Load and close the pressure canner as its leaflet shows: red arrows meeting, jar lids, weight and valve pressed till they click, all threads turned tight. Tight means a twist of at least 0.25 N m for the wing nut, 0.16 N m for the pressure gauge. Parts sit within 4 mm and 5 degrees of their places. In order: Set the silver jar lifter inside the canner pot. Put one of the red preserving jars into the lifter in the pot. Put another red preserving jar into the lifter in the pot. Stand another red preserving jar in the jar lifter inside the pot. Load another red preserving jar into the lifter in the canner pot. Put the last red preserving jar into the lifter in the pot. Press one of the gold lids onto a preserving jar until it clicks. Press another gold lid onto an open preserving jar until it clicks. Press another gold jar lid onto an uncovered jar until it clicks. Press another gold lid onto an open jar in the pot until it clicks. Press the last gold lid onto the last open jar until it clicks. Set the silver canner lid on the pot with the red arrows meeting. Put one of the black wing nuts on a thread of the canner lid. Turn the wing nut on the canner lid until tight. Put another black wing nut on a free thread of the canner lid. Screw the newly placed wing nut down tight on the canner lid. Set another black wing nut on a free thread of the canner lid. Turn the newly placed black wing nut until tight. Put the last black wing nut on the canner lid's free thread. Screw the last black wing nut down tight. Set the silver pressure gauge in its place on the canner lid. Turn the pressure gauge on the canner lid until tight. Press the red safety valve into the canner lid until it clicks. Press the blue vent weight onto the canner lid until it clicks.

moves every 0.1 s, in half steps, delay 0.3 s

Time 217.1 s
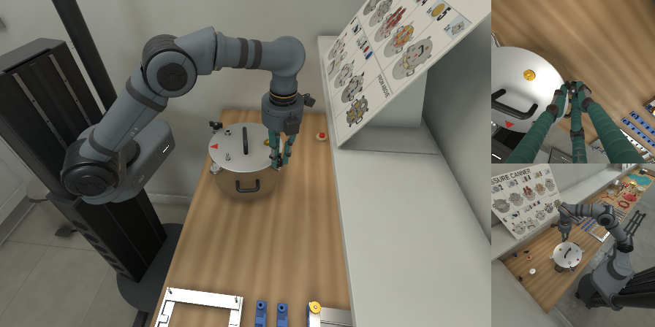C546 R519637388500600500596500470023e463557370

hold
R502500500500516500500
R502500500500532500500
R502500500500538500500e504510502
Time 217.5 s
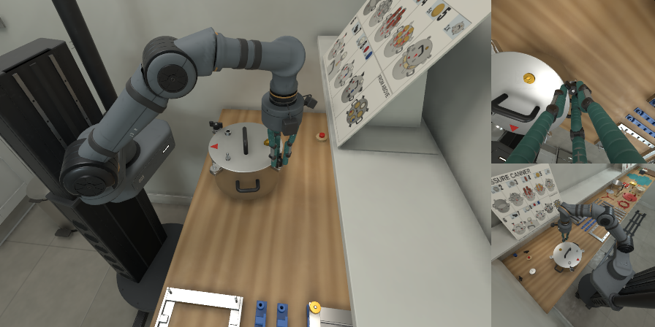C546 R519637388500600500595500469023e463558370

R502500500500538500500
R502500500500538500500
R502500500500538500500
R502500500500538500500
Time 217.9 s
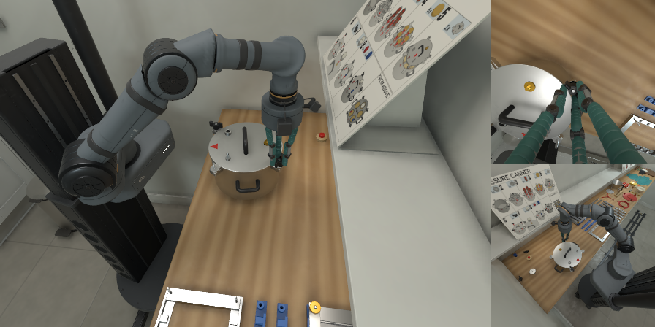C546 R519637388500600500585500447023e463559370

R502500500500538500500
R502500500500538502500
R502500500500538502500
R502500500500538500500
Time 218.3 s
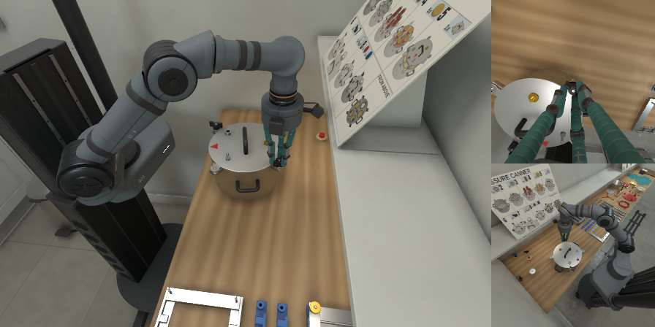C546 R519638388501600500566500425023e463560370

R502500500500536500500
R502500500500536500500
R502500500500538500500
R502500500500538500500e504512502
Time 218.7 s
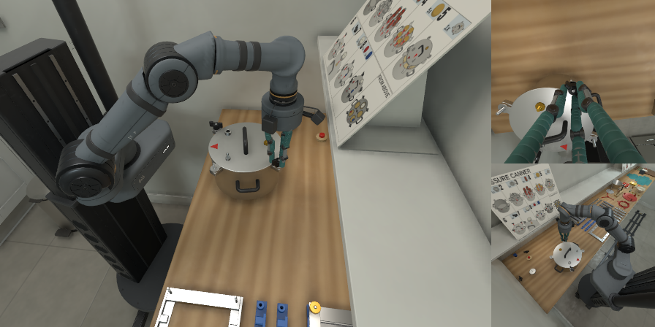C546 R519638388500600500541500409023e463560370

R502500500500536500500
R502500500500522500500
hold
hold
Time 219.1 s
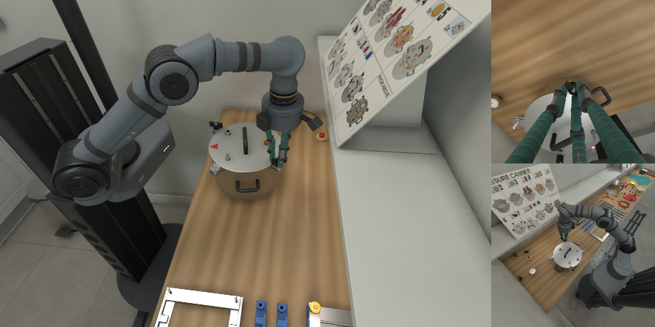C546 R519638388501600500513500401023e463562370

R502496498500500500530
R504494496
hold
R500498498
